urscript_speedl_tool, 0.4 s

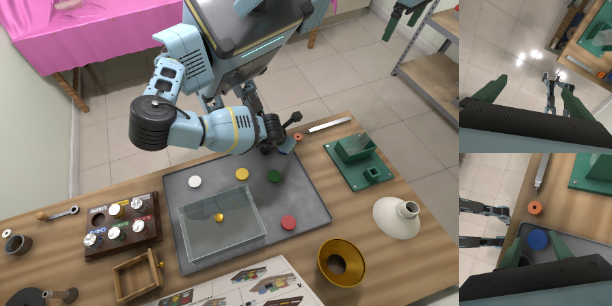R 138 726 480, 33 88 35, 72 0 -69, 56. L 500 488 736, 0 100 0, -83 0 -55, 110. Base. Camera 769, -6 85 53, 100 8 0

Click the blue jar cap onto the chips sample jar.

speedl(in_tool([-0.022, 0.003, 0.035, 0.00, 0.01, 0.01]), a=5) # right
rq_move(126) # right
speedl(in_tool([0.000, 0.000, 0.000, 0.00, 0.00, 0.00]), a=5) # left
rq_move(0) # left
set_base([0.000, 0.000, 0.000])
